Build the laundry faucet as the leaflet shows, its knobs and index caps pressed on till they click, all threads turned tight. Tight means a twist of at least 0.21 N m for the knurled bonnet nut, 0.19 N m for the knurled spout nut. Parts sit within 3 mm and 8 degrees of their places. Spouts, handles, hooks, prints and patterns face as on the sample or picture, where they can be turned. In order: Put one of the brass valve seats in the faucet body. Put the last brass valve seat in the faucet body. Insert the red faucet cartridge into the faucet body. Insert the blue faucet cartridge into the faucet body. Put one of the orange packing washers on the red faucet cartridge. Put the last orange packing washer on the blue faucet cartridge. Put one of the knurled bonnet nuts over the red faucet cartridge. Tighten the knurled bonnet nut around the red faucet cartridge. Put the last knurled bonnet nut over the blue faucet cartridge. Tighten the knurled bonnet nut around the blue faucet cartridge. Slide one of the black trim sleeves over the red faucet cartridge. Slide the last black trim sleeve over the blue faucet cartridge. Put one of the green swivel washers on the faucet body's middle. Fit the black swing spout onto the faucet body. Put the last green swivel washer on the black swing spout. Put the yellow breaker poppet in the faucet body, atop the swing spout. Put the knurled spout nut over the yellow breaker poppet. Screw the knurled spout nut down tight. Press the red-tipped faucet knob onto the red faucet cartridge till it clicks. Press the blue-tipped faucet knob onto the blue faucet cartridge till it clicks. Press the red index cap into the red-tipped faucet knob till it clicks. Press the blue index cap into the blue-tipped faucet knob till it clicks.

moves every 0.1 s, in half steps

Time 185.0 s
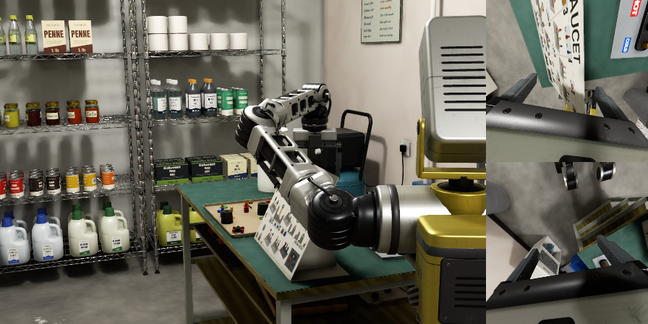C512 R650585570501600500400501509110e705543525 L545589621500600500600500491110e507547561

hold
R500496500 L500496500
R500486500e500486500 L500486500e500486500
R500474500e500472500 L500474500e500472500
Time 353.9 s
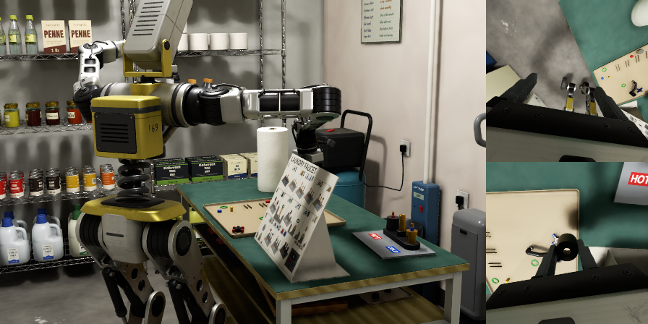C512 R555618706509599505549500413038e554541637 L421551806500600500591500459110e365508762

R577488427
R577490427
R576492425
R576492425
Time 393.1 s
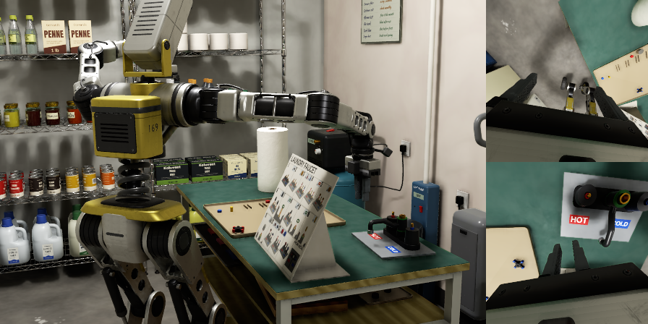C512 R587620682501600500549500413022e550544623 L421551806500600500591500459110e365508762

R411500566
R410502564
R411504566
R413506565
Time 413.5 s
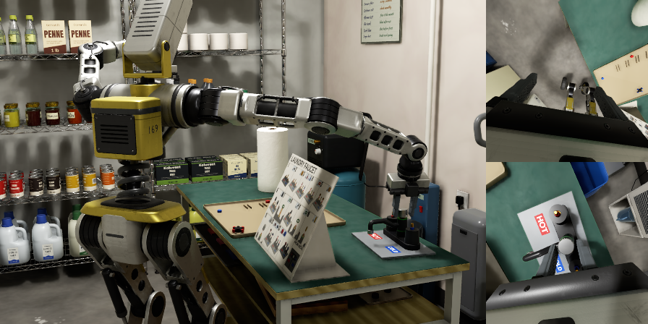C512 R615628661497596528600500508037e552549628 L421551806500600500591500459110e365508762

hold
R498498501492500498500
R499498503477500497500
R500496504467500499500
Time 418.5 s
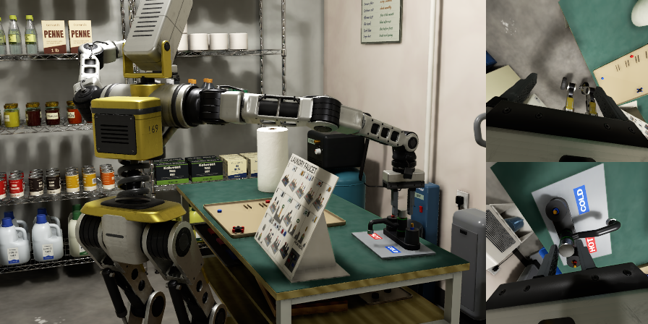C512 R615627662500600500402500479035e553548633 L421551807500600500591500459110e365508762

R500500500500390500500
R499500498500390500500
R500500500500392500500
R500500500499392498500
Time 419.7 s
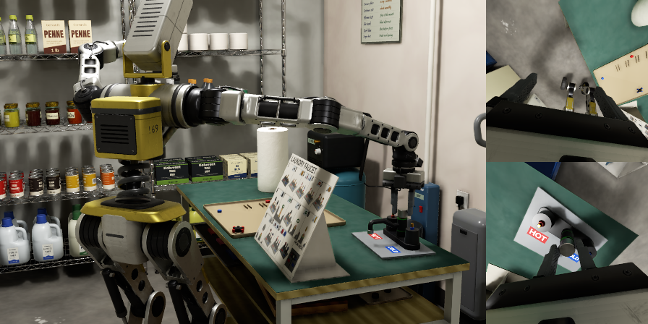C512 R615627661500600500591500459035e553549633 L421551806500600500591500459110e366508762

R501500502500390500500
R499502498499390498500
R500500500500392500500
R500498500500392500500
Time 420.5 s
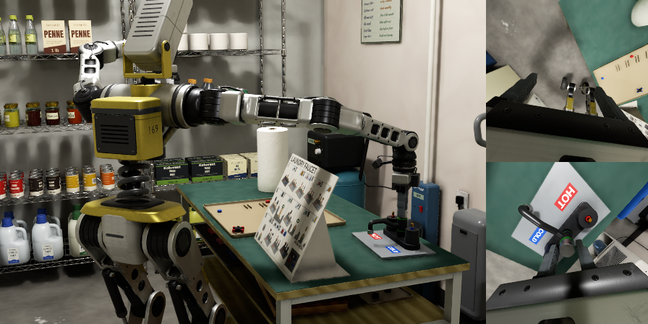C512 R615627662500600500532500595035e553549633 L421551806500600500591500459110e366508762

R500500500499390498500
R500500500499416498500
R500500500500460500500
hold
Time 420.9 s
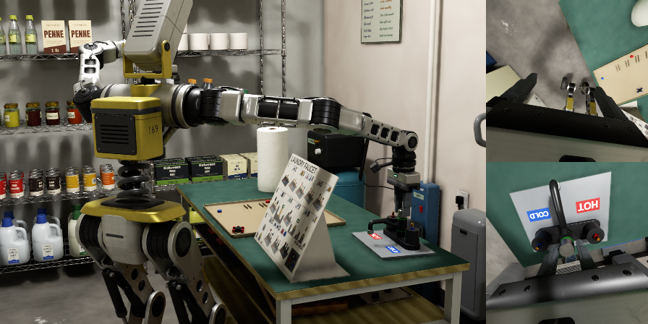C512 R615627662500600500474500596035e553549632 L421551806500600500591500459110e366508762

hold
R500500500500500500465
hold
hold
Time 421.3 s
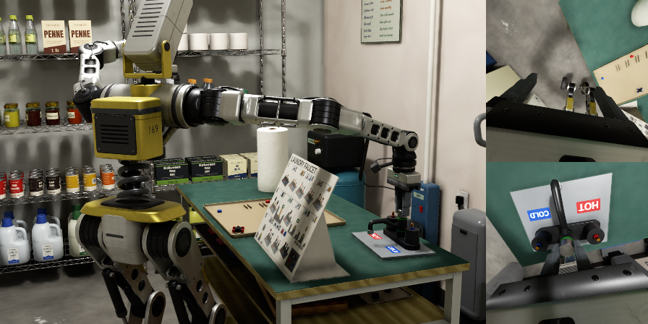C512 R615627662500600500473500596027e553549632 L421551806500600500591500459110e366508762

hold
R500502500500526500500
R500502500500570500500
R500504500500600500500
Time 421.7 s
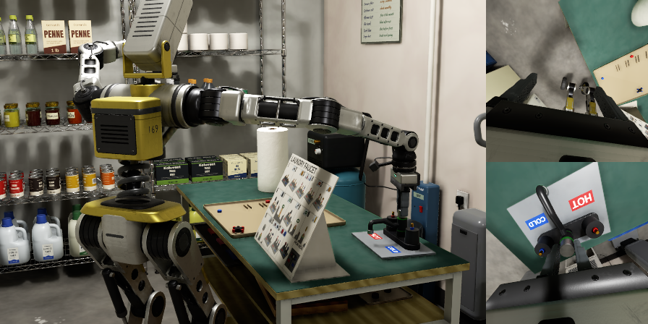C512 R615627662500600500508500600027e553549632 L421551806500600500591500459110e366508762

R500506500500608500500
R500506500500610500500
R500506500500610500500e502494503
R500506500501610502500
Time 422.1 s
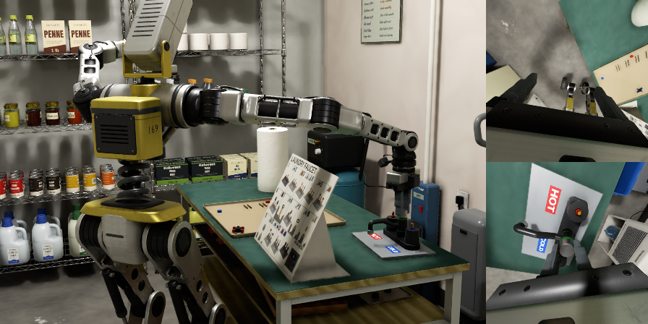C512 R615627662500600500579500561027e553549633 L421551806500600500591500459110e366508762

R500506500501610502500
R500506500500610500500
R500506500500610500500
R500506500502610499500
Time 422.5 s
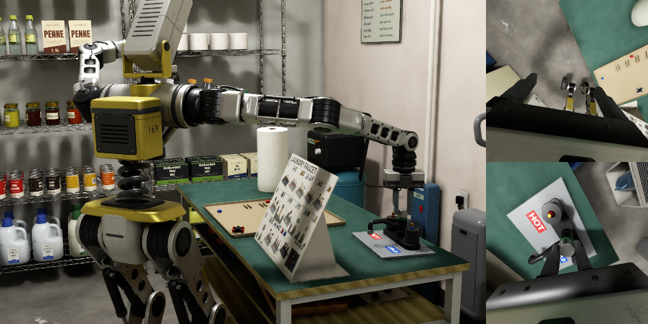C512 R615627662500600500598500482027e553549634 L421551806500600500591500459110e365508762

R500506500502610499500
R500506500502610499500
R500506500500610500500
R498506501500610500500
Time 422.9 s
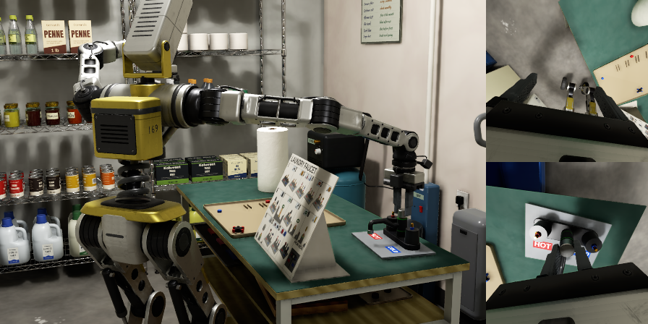C512 R615627662500600500553500415027e553549634 L421551806500600500591500459110e366508762

R498506501502610499500
R498506501502610499500
R498506501500610500500
R498506501501610502500e499494503
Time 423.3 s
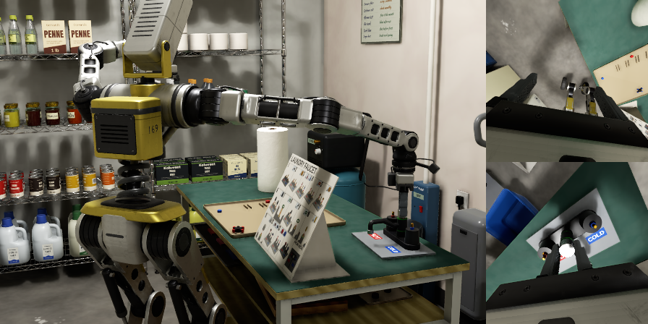C512 R615627662500600500472500404027e553549633 L421551806500600500591500459110e366508762

R498506501502610499500
R498506501502610499500
R498506501503610501500
R498506501502610499500
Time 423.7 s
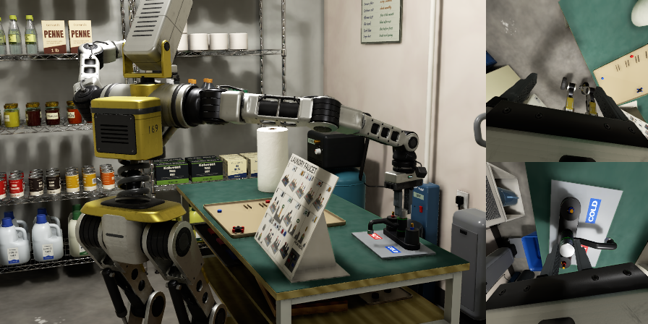C512 R615627661500600499410500457027e553548634 L421551806500600500591500459110e365508762

R498506501502610499500
R498506501502608499500
R499506503502608499500
R499506503502610499500
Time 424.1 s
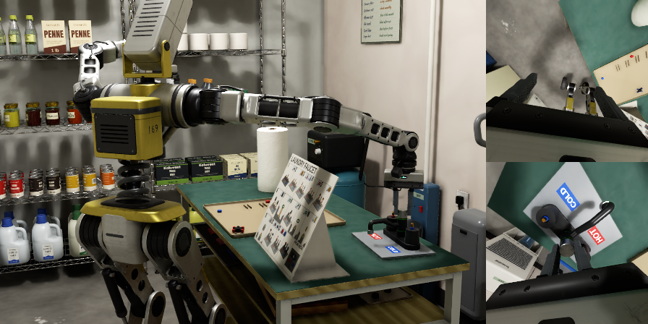C512 R615627661500600500407500537027e553549634 L421551806500600500591500459110e365508762

R499506503502610499500
R499506503502586499500
R500506500502540499500
hold
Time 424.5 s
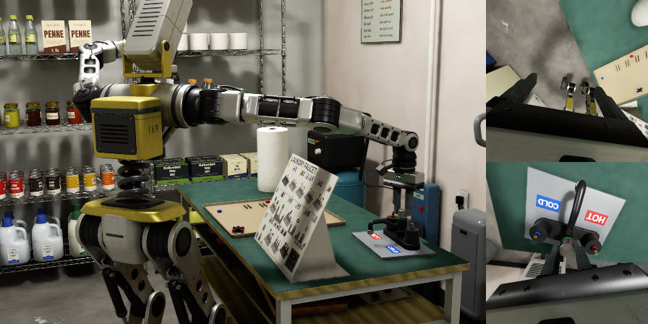C512 R615627661500600500436500577027e553549634 L421551806500600500591500459110e365508762

R501506502500500500500
hold
hold
R500506500500500500510
R500506500500500500508
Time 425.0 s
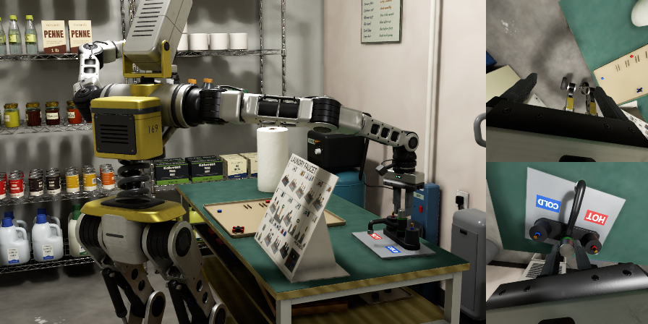C512 R615627662500600500437500577037e553549634 L421551806500600500591500459110e365508762

hold
R500500500
R500500500502474499500
R500500500502430499500
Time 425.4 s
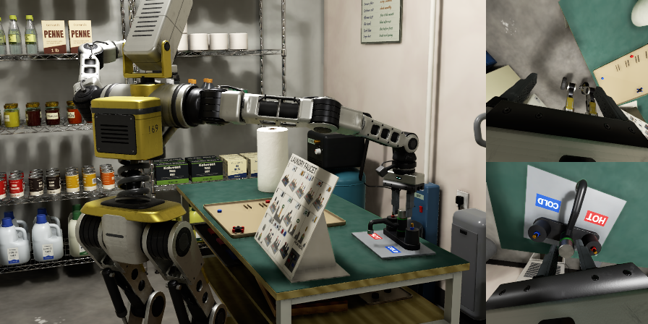C512 R615628662500600500431500572035e553549634 L421551807500600500591500459110e365508762

R500498500499400498500
R500498500499390498500e502494499
R500500500500390500500
R500498500500390500500
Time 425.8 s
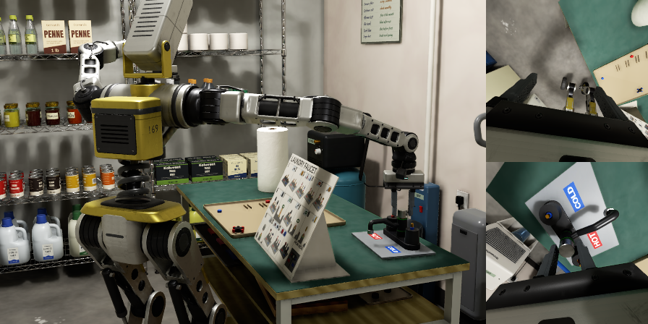C512 R615628662500600500400500501035e553548633 L421551807500600500591500459110e366508762

R500500500500390500500
R500500500500390500500
R500500500499390498500
R500498500499390498500
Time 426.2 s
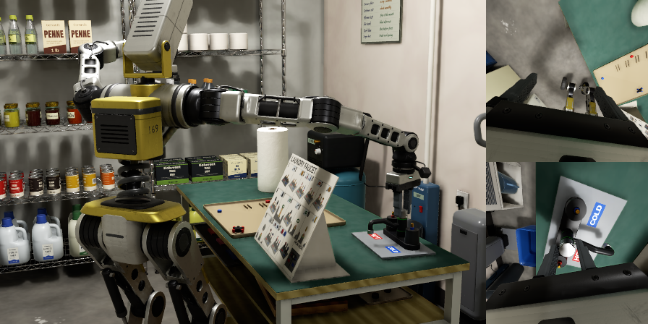C512 R615628662500600500432500427035e553549633 L421551807500600500591500459110e366508762

R500498500500390500500
R500500500500390500500
R500500500500390500500
R500500500500390500500
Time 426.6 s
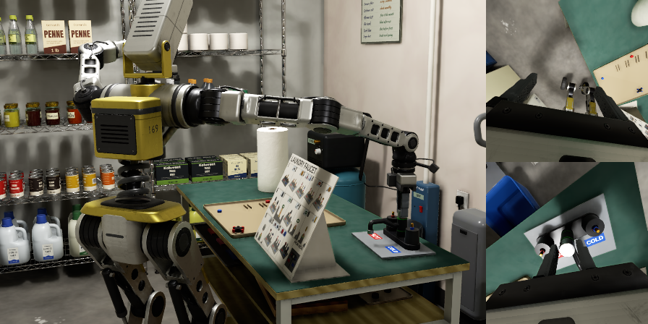C512 R615627662500600500509500400035e553549633 L421551806500600500591500459110e366508762

R500498500499390498500
R500500500499390498500e503494501
R500500500500390500500
R501500502500390500500
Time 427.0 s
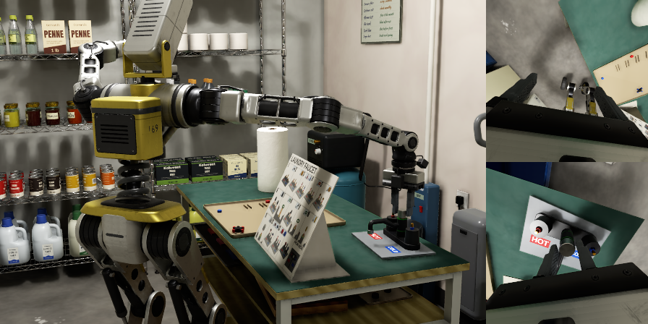C512 R615627662500600500580500440035e553548633 L421551806500600500591500459110e365508762

R500500500500390500500
R500500500500390500500
R500500500500390500500
R500500500500390500500
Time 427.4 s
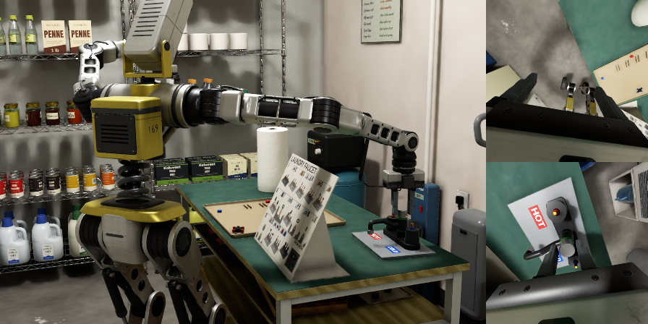C512 R615627662500600500598500519035e553549633 L421551806500600500591500459110e365508762

R500500500500390500500
R500500500499390498500
R500500500499390498500
R500500500500390500500
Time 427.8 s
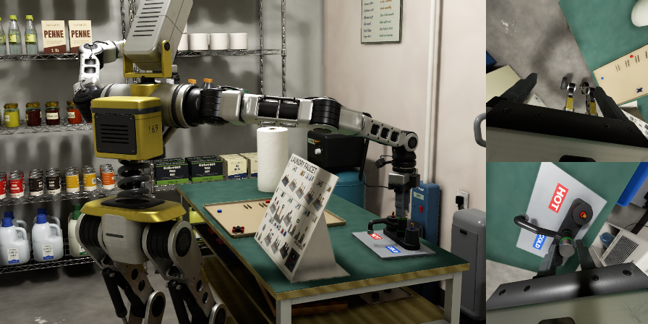C512 R615627662500600500551500586035e553549633 L421551806500600500591500459110e365508762

R500500500498390501500
R500500500500390500500
R500500500500414500500
R500500500500458500500
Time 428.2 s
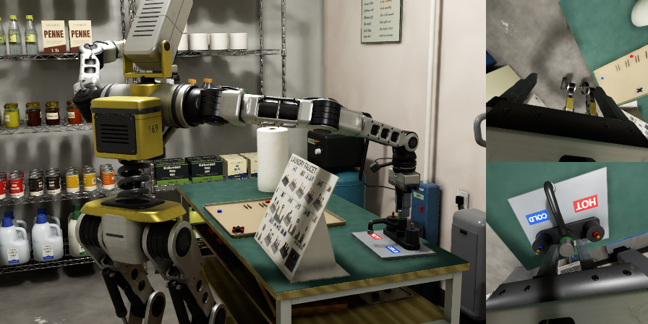C512 R615627662500600500478500597035e553550633 L421551806500600500591500459110e365508762

hold
hold
R500500500500502500465
hold
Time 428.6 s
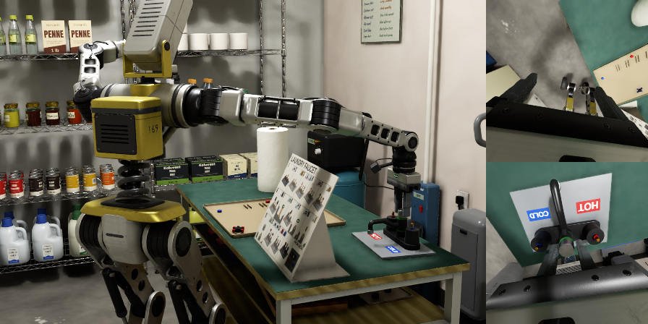C512 R615627662500600500473500596027e553550633 L421551806500600500591500459110e365508762

hold
hold
R500500500500524500500
R500502500500568500500e501494502
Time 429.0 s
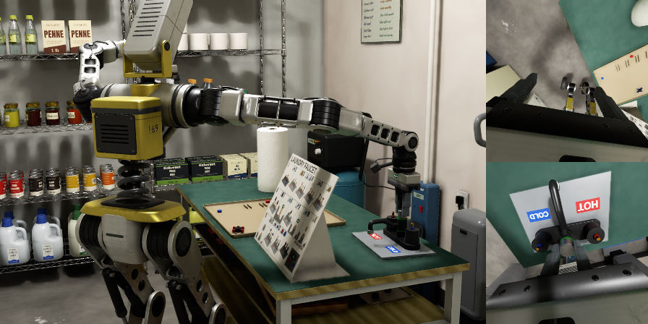C512 R615627662500600500481500598026e553550633 L421551806500600500591500459110e365508762

R500504500500600500500
R500504500500610500500
R500506500500610500500
R500506500500610500500
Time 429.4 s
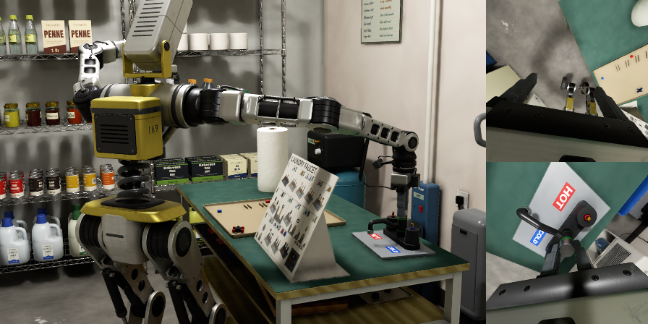C512 R615627662500600500556500583026e553549633 L421551806500600500591500459110e365508762

R500506500500610500500
R500506500500610500500
R500506500500610500500
R500506500500610500500
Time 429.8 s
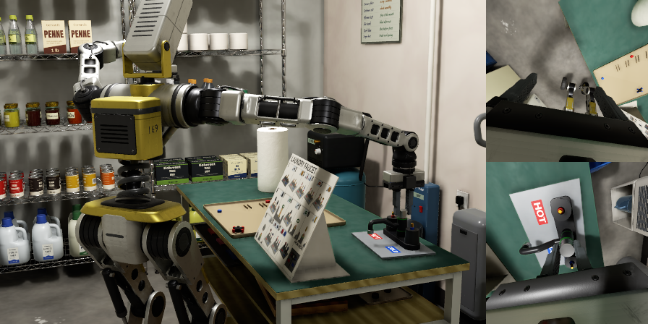C512 R615627662500600500599500514026e553549633 L421551806500600500591500459110e365508762

R500506500500610500500
R500506500500610500500
R500506500500610500500e497494499
R498506501500610500500
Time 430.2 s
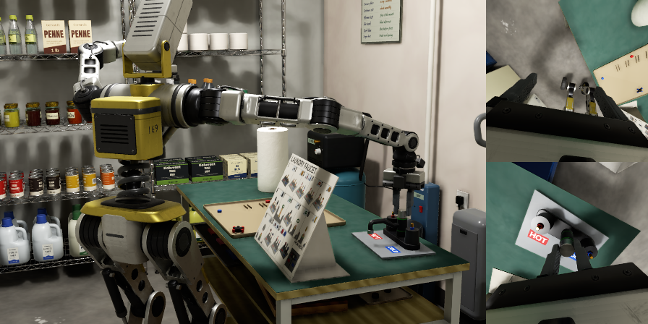C512 R615627662500600500576500436026e553549634 L421551806500600500591500459110e365508762

R498506501500610500500
R498506501500610500500
R498506501500610500500
R498506501500610500500
